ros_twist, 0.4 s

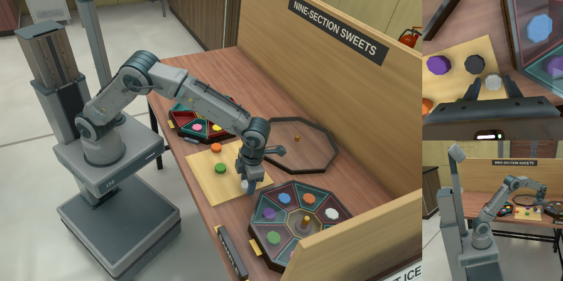R 622 178 24, 0 0 -100, 81 -59 0, 53. Base. Camera 914 -368 790, -46 56 -69, 75 66 3

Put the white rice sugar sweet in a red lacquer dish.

twist: {linear: {x: 0.000, y: 0.000, z: -0.001}, angular: {x: 0.00, y: 0.00, z: 0.00}}
gripper: {position: 0.038}
cmd_vel: {linear: {x: 0.000, y: 0.000}, angular: {z: 0.000}}
